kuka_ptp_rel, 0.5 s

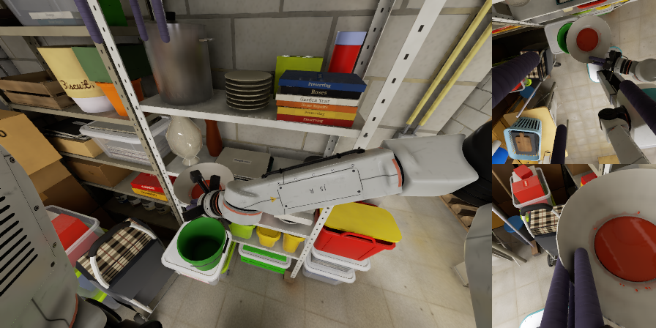R joints 119 10 74 121 52 33 17, 401 274 1155, 21 76 -62, 85 18 50, 9. L joints 170 -7 -30 60 76 -153 40, 481 350 1579, 0 0 -100, 0 -100 0, 116. Torso joints 816. Camera 139 25 1585, 75 21 -63, 27 -96 0

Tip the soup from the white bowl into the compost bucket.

R: PTP_REL {A1 -13.84, A2 -11.43, A3 -3.07, A4 -3.30, A5 -23.64, A6 10.20, A7 9.92}
R: GRIP(0.0)
L: PTP_REL {A1 0.03, A2 -0.06, A3 0.06, A4 0.00, A5 0.06, A6 -0.07, A7 0.13}
